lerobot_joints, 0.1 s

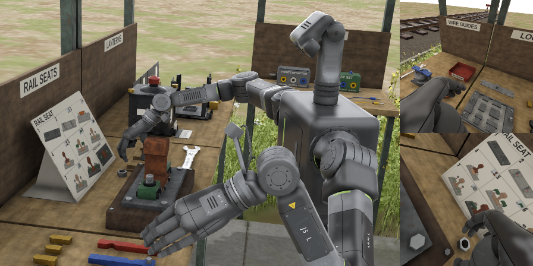R joints 79 83 -92 75 111 -41 -31, 463 -569 84, 0 0 -100, 98 22 0, 47, tips 15 16 124, 23 77 126, 6 78 125, -10 40 66, -21 39 60. L joints 22 53 30 120 68 -97 57, 417 402 320, 32 -56 -77, -87 -50 0, 96, tips 15 12 123, 21 -106 124, 4 -106 125, -13 -107 122, -28 -104 102. Torso joints 296. Base. Camera 521 1282 794, -15 -94 -31, -99 13 6
{"right_j1.pos": 78.6, "right_j2.pos": 83.0, "right_j3.pos": -92.3, "right_j4.pos": 75.4, "right_j5.pos": 111.2, "right_j6.pos": -40.6, "right_j7.pos": -31.3, "right_grip.pos": 48, "right_thumb_x.pos": 14.5, "right_thumb_y.pos": 16.0, "right_thumb_z.pos": 124.0, "right_index_x.pos": 23.4, "right_index_y.pos": 77.3, "right_index_z.pos": 125.5, "right_middle_x.pos": 6.4, "right_middle_y.pos": 77.8, "right_middle_z.pos": 125.4, "right_ring_x.pos": -9.7, "right_ring_y.pos": 40.0, "right_ring_z.pos": 65.9, "right_little_x.pos": -20.8, "right_little_y.pos": 39.4, "right_little_z.pos": 59.5, "left_j1.pos": 21.8, "left_j2.pos": 53.2, "left_j3.pos": 30.3, "left_j4.pos": 119.5, "left_j5.pos": 67.9, "left_j6.pos": -97.4, "left_j7.pos": 56.7, "left_grip.pos": 100, "left_thumb_x.pos": 15.1, "left_thumb_y.pos": 12.0, "left_thumb_z.pos": 123.1, "left_index_x.pos": 21.1, "left_index_y.pos": -105.7, "left_index_z.pos": 124.2, "left_middle_x.pos": 4.0, "left_middle_y.pos": -106.2, "left_middle_z.pos": 125.3, "left_ring_x.pos": -12.6, "left_ring_y.pos": -106.9, "left_ring_z.pos": 121.5, "left_little_x.pos": -28.1, "left_little_y.pos": -104.4, "left_little_z.pos": 102.2, "t1.pos": 295.6, "forward.pos": 0.0, "left.pos": 0.0, "turn_left.pos": 0.0}

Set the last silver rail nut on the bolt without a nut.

{"right_j1.pos": 78.1, "right_j2.pos": 82.0, "right_j3.pos": -92.2, "right_j4.pos": 73.7, "right_j5.pos": 112.3, "right_j6.pos": -40.4, "right_j7.pos": -32.5, "right_grip.pos": 48, "right_thumb_x.pos": 14.7, "right_thumb_y.pos": 16.1, "right_thumb_z.pos": 124.0, "right_index_x.pos": 23.3, "right_index_y.pos": 77.2, "right_index_z.pos": 125.5, "right_middle_x.pos": 6.3, "right_middle_y.pos": 77.7, "right_middle_z.pos": 125.5, "right_ring_x.pos": -9.7, "right_ring_y.pos": 39.9, "right_ring_z.pos": 65.6, "right_little_x.pos": -20.6, "right_little_y.pos": 39.4, "right_little_z.pos": 59.6, "left_j1.pos": 21.8, "left_j2.pos": 53.2, "left_j3.pos": 30.2, "left_j4.pos": 119.5, "left_j5.pos": 67.9, "left_j6.pos": -97.4, "left_j7.pos": 56.7, "left_grip.pos": 100, "left_thumb_x.pos": 15.0, "left_thumb_y.pos": 11.9, "left_thumb_z.pos": 123.1, "left_index_x.pos": 21.1, "left_index_y.pos": -105.6, "left_index_z.pos": 124.2, "left_middle_x.pos": 3.9, "left_middle_y.pos": -106.2, "left_middle_z.pos": 125.3, "left_ring_x.pos": -12.6, "left_ring_y.pos": -106.9, "left_ring_z.pos": 121.5, "left_little_x.pos": -28.2, "left_little_y.pos": -104.4, "left_little_z.pos": 102.2, "t1.pos": 295.6, "forward.pos": 0.0, "left.pos": 0.1, "turn_left.pos": 0.0}
